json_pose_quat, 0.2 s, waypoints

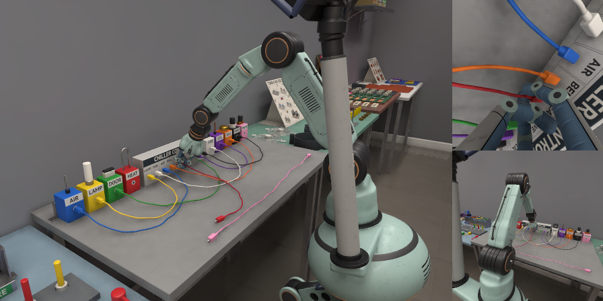R 564 40 855, 46 0 -89, 89 0 46, 12, tips 0 28 103, 5 -4 143, -7 -4 143. Base. Camera -253 933 1354, 53 -77 -34, -82 -57 1
{"arm": {"position": [0.564, 0.040, 0.855], "rotation": [0.168, 0.685, 0.688, 0.170], "gripper": 0.012, "thumb": [0.000, 0.028, 0.103], "index": [0.005, -0.004, 0.143], "middle": [-0.007, -0.004, 0.143]}, "base": [0.000, 0.000, 0.000]}

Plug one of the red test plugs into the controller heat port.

{"arm": {"position": [0.558, 0.040, 0.856], "rotation": [0.170, 0.685, 0.687, 0.171], "gripper": 0.011, "thumb": [0.000, 0.028, 0.102], "index": [-0.006, 0.004, 0.141], "middle": [0.004, 0.003, 0.141]}}
